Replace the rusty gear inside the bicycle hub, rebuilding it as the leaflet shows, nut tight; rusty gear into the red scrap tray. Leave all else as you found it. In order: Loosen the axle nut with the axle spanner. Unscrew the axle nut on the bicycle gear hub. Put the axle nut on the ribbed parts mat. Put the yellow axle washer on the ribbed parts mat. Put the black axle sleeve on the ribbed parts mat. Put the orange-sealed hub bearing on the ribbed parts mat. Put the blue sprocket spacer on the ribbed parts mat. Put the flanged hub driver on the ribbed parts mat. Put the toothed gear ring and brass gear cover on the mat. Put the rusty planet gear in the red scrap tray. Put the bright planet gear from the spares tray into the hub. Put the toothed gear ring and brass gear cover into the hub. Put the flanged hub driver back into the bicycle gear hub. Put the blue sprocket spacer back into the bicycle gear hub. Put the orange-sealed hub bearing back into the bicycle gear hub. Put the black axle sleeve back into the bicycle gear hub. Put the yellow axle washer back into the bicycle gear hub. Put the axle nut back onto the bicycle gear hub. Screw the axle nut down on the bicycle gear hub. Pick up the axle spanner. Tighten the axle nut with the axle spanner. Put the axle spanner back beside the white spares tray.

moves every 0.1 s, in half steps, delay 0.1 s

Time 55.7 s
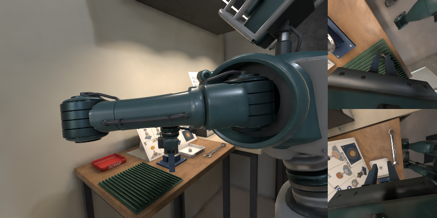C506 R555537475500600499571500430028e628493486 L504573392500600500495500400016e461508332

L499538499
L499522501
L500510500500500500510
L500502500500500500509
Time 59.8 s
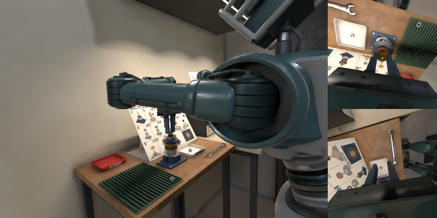C506 R555537475500600499571500430028e628493486 L505547434500600500431500428026e472496367

L496476479
L491484456
L485508436
L484532423
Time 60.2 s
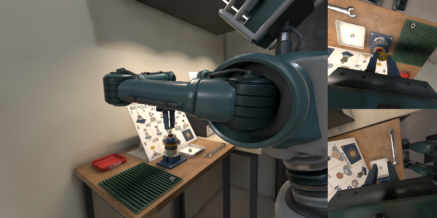C506 R555537475500600499571500430028e628493486 L504542430500600500431500428026e470494363

L482552419e470522426
L481560423
L484566429
L485570436
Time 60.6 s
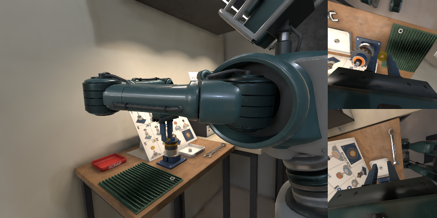C506 R555537475500600499571500430028e628493486 L501551413500600501431500428026e464499348

L486576443
L489580452
L493578467
L496570482
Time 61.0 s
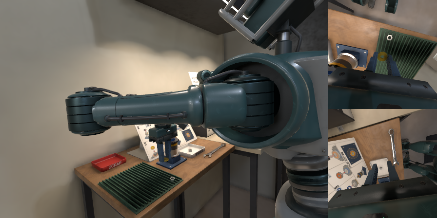C506 R555537475500600499571500430028e628493486 L498567400500600500431500428026e461507335

L497552491e501518496
L499536499
L499520501
L500510500500498500510
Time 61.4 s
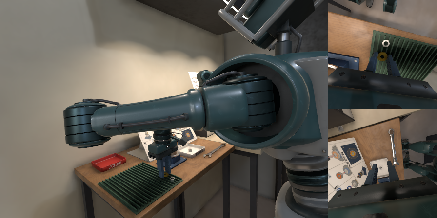C506 R555537475500600499571500430028e628494486 L497579398500600500431500428026e462512333

L500504500500498500508
hold
hold
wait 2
L500486500
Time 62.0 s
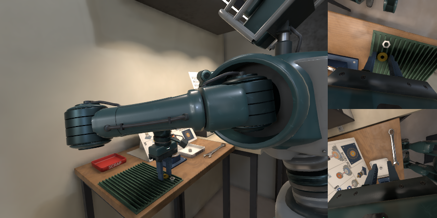C506 R555537475500600499571500430028e628494486 L498580398500600500431500427034e462513333

L500468500
L501448504
L504436513
L507426527
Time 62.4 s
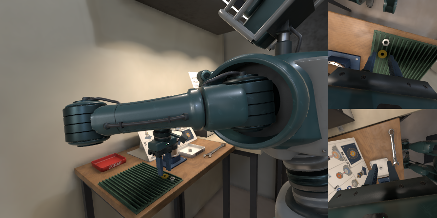C506 R555537475500600499571500430028e628494486 L498574398500600500431500427034e461510333

L508422543
L512422555e509460558
L515428561e512458561
L516436565e519460568
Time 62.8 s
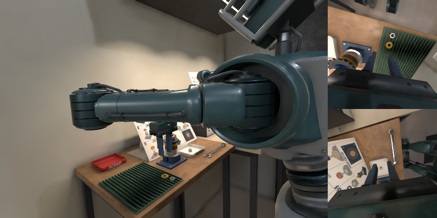C506 R555537475500600500571500430028e628493486 L499558407500600500431500427034e462503342

L516440571
L518446578
L518458578500502500500
L516478571
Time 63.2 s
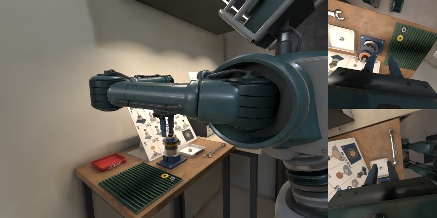C506 R555537475500600500571500430028e628494486 L502545422500600500431500427034e467495356

L512502558
L507522533
L503532511
L499534501
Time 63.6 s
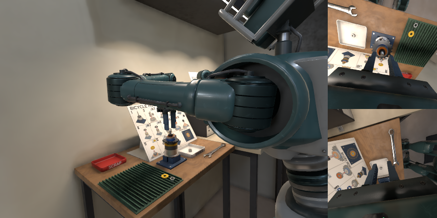C506 R555537475500600499571500430028e628494486 L505544434500600499431500428034e472495367

L500530500
L500522500
L499512499
hold
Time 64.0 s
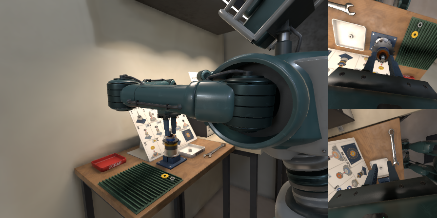C506 R555537475500600499571500430028e628494486 L505550434500600500431500428034e472498367

L500502500
L500500500500500500476
L500500500
hold
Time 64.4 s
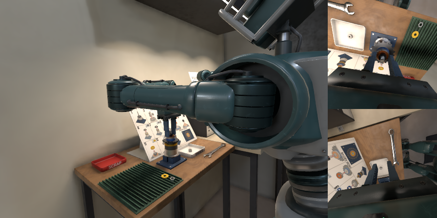C506 R555537475500600499571500430028e628494486 L505551434500600500431500428031e472499367

hold
hold
hold
L500488500
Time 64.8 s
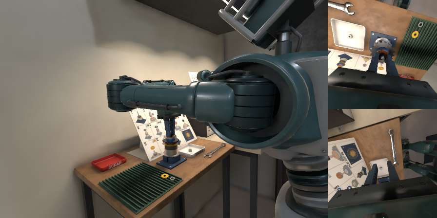C506 R555537475500600499571500430028e628494486 L505551434500600500431500428021e472499367

L500476500
L500462500
L500456497
L492464480e492478480
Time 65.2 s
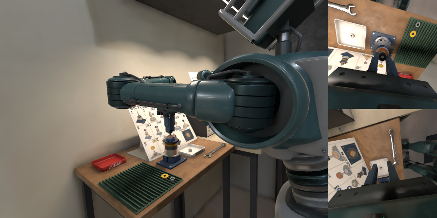C506 R555537475500600499571500430028e628494486 L505545434500600500431500428021e472497367

L481480463e481484460
L472508446
L465536436
L467554435
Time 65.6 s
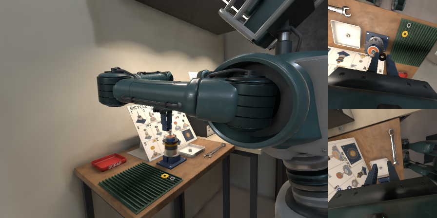C506 R555537475500600499571500430028e628493486 L501543425500600500431500428021e469494360

L468560439
L471564445
L472568449
L476576456
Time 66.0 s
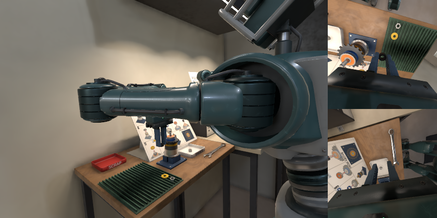C506 R555537475500600499571500430028e628493486 L494557412500600500431500428021e463501346

L481580463e493530459
L486576474
L493568484
L496552493
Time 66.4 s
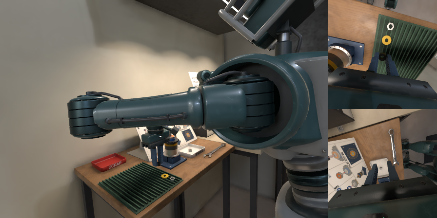C506 R555537475500600499571500430028e628494486 L491573405500600500431500428021e462508337

L499536499
L499520501
L500510500500498500510
L500504500500498500509
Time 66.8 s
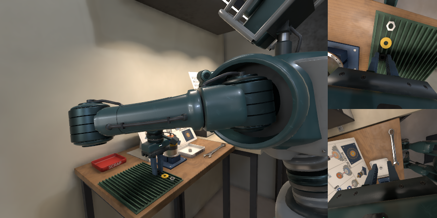C506 R555537475500600499571500430028e628494486 L490580405500600500431500428021e462512337

hold
hold
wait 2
L501484501
L501466501500500500523
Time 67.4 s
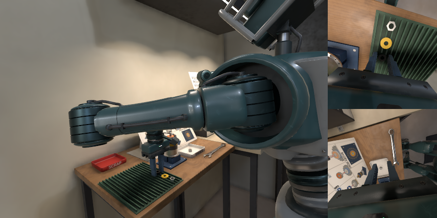C506 R555537475500600499571500430028e628494486 L490580405500600500431500427030e462513337

L503448503
L506436509
L513428521e501462524
L518426533
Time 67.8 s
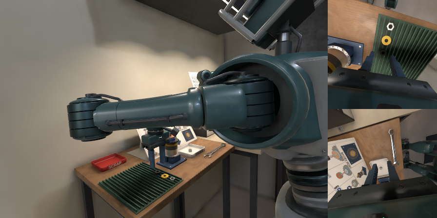C506 R555537475500600499571500430028e628494486 L491570406500600500431500427048e462509337

L521428541
L524432547
L528436554
L531442557500502500500
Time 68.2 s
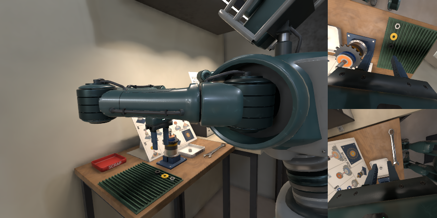C506 R555537475500600499571500430028e628494486 L495555414500600500431500427053e463501347

L532446561
L532456564
L530478560
L526502550e526494550
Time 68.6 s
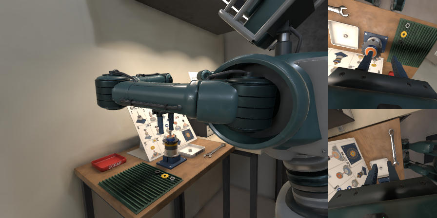C506 R555537475500600500571500430028e628494486 L502543427500600500431500428053e469495361

L514528528e512504524
L504544510
L499546501
L499536501
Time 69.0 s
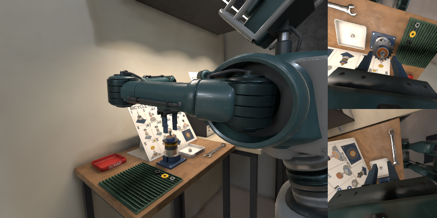C506 R555537475500600500571500430028e628493486 L505547434500600500431500428053e472496367

L500522500
L500510500
hold
hold
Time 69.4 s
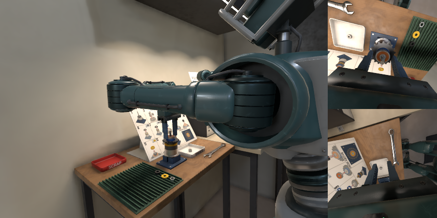C506 R555537475500600499571500430028e628493486 L505553434500600500431500428053e472499367

L500500500500500500476
hold
hold
hold
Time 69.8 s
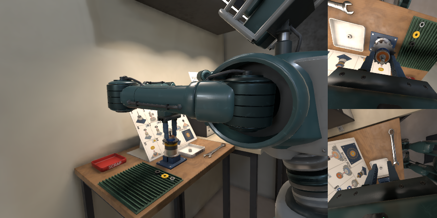C506 R555537475500600499571500430028e628493486 L505553434500600500431500428040e472499367

hold
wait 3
L500488500
L500474500
L500454500
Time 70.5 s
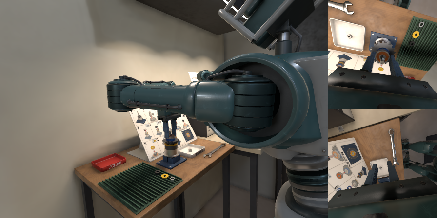C506 R555537475500600499571500430028e628493486 L505551434500600500431500428039e472499367

L497442497
L485452484
L471476470
L457510459
